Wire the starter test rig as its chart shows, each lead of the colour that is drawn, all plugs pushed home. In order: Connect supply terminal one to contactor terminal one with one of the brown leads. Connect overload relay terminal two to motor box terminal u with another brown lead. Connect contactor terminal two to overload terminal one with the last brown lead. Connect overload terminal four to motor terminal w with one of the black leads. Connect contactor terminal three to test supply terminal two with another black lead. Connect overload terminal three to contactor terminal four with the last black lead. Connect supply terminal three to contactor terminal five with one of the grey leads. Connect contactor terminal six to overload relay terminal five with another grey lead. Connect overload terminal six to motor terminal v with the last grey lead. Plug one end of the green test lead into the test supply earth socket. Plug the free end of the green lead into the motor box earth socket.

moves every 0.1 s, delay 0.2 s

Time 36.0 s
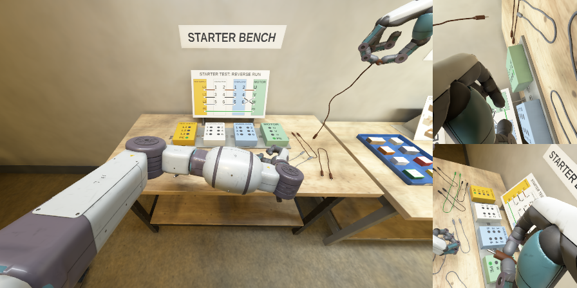C543 R617528366497600496419500559000t523544632i527570635m509556578e659539269 L554623369456542579414504450010t524464633i526420635m508446593e443586329 E500543

hold
hold
hold
hold
hold
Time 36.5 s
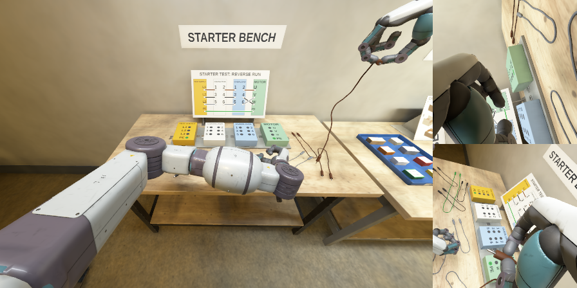C543 R617528366497600496419500559000t523544632i527570635m509556578e659539269 L554623369456542579414504450010t524464633i526420635m508446593e443586329 E500543

hold
hold
hold
hold
hold
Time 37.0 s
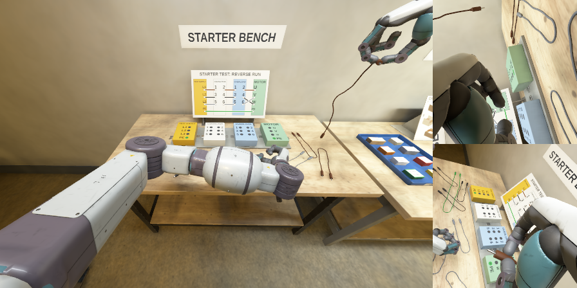C543 R617528366497600496419500559000t523544632i527570635m509556578e659539269 L554623369456542579414504450010t524464633i526420635m508446593e443586329 E500543

hold
hold
hold
hold
hold
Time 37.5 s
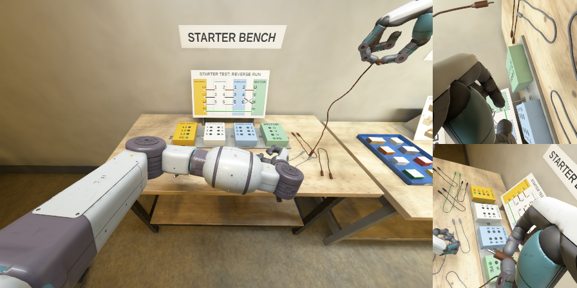C543 R617528366497600496419500559000t523544632i527570635m509556578e659539269 L554623369456542579414504450010t524464633i526420635m508446593e443586329 E500543

hold
hold
hold
hold
hold
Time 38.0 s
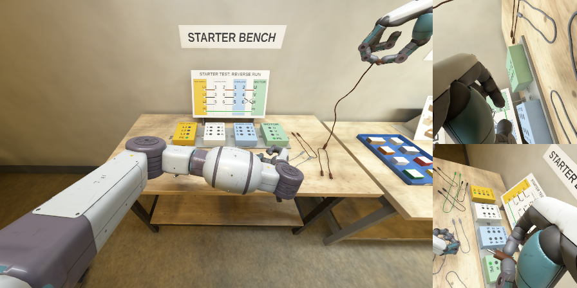C543 R617528366497600496419500559000t523544632i527570635m509556578e659539269 L554623369456542579414504450010t524464633i526420635m508446593e443586329 E500543

hold
hold
hold
hold
hold
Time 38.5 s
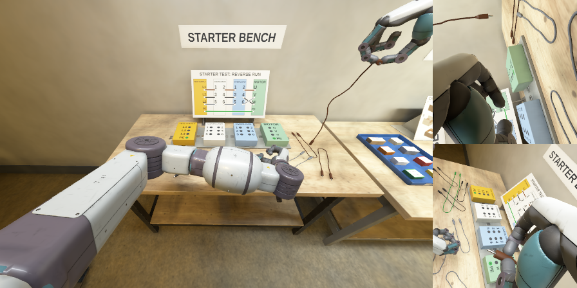C543 R617528366497600496419500559000t523544632i527570635m509556578e659539269 L554623369456542579414504450010t524464633i526420635m508446593e443586329 E500543

hold
hold
hold
hold
hold
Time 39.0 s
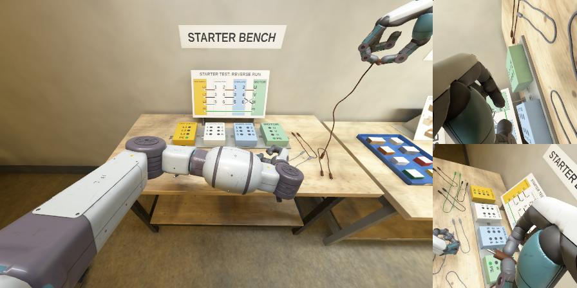C543 R617528366497600496419500559000t523544632i527570635m509556578e659539269 L554623369456542579414504450010t524464633i526420635m508446593e443586329 E500543

hold
hold
hold
hold
hold
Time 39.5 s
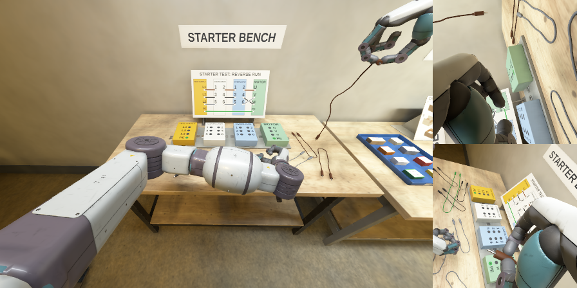C543 R617528366497600496419500559000t523544632i527570635m509556578e659539269 L554623369456542579414504450010t524464633i526420635m508446593e443586329 E500543

hold
hold
hold
hold
hold
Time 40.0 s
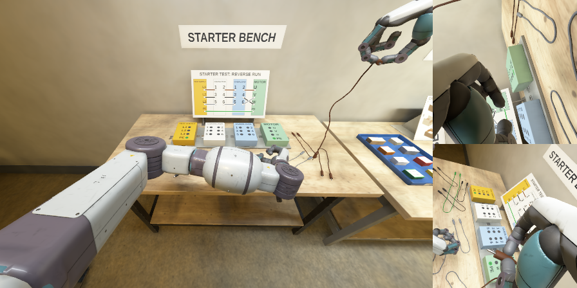C543 R617528366497600496419500559000t523544632i527570635m509556578e659539269 L554623369456542579414504450010t524464633i526420635m508446593e443586329 E500543

hold
hold
hold
hold
hold
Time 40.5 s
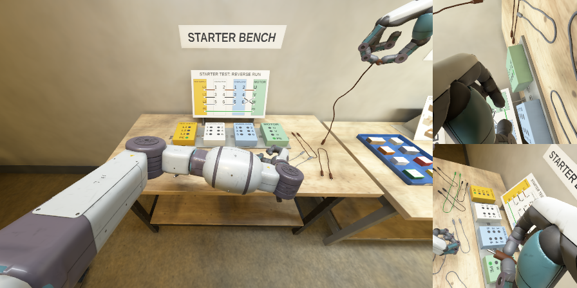C543 R617528366497600496419500559000t523544632i527570635m509556578e659539269 L554623369456542579414504450010t524464633i526420635m508446593e443586329 E500543

hold
hold
hold
hold
hold
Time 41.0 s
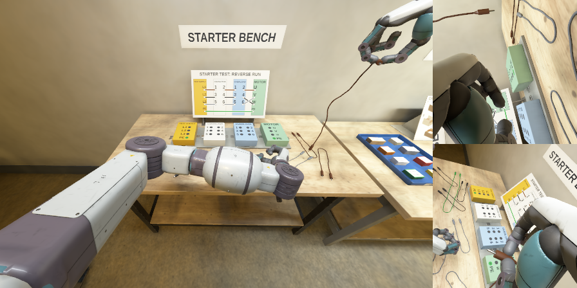C543 R617528366497600496419500559000t523544632i527570635m509556578e659539269 L554623369456542579414504450010t524464633i526420635m508446593e443586329 E500543

hold
hold
hold
hold
hold
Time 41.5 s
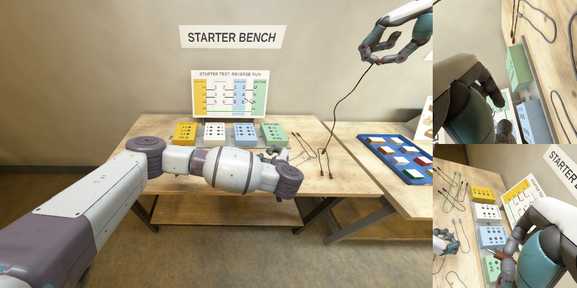C543 R617528366497600496419500559000t523544632i527570635m509556578e659539269 L554623369456542579414504450010t524464633i526420635m508446593e443586329 E500543

hold
hold
Rt503509497i502492496
hold
hold
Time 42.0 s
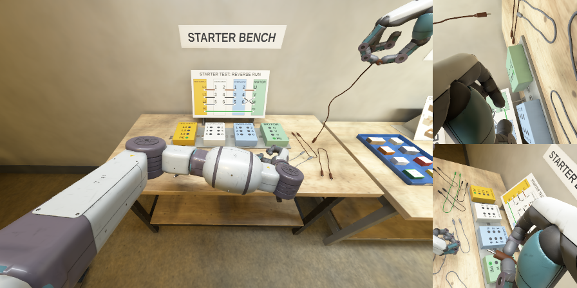C543 R617528366497600496419500559000t523544632i527570635m509556578e659539269 L554623369456542579414504450010t524464633i526420635m508446593e443586329 E500543

hold
hold
hold
hold
hold
